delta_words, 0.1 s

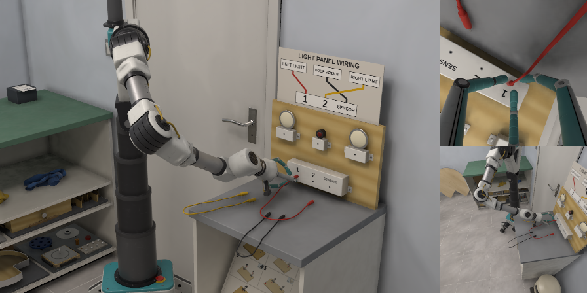R 252 875 1983, 60 48 64, -74 1 68, 25, tips 0 -19 200, 16 9 199, -16 10 199. Base. Camera 927, 0 35 94, 100 0 0

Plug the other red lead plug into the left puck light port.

R left 7 up 1 near 9 tipnear 6 ccw 1 tipleft 5 close 1t500500500i500500500m500499499 B500500500
